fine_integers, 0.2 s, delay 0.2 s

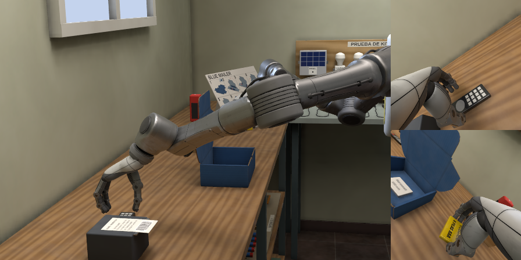R 690 -238 123, 1 0 -100, 86 52 0, 57, tips 13 14 134, 25 87 135, 7 87 135, -12 87 131. L 709 549 60, 0 0 -100, -94 -34 0, 60, tips 12 -13 134, 25 -90 136, 6 -89 135, -11 -90 132. Base. Camera -131 1713 566, 46 -86 -21, -89 -46 -3
69036,-23770,12280,15394,27321,27,5686,1263,1424,13388,2550,8727,13539,664,8735,13502,-1171,8702,13138,70867,54925,6046,25668,-18072,-58,6019,1247,-1317,13372,2506,-8974,13577,636,-8937,13535,-1103,-9008,13160,0,0,0

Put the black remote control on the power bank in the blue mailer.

69095,-23753,12251,15398,27330,20,4236,1063,3725,12987,2487,7542,13353,635,8045,13381,-1149,8326,13059,71271,54709,3341,25688,-18069,-60,5916,1311,-1451,13374,2507,-8815,13576,637,-8729,13534,-1105,-8850,13160,-13,-24,-4
